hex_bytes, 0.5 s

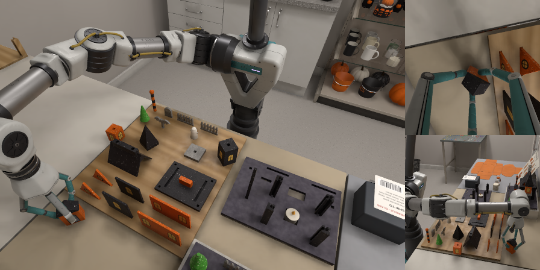R -353 609 276, 0 100 0, 93 0 36, 30, tips 0 -21 198, 19 10 199, -19 11 199. Base. Camera 651, 1 74 68, 100 -1 0

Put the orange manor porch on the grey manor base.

800800800800800800EEF8008CD7C06F476D7A99077727AE800800800
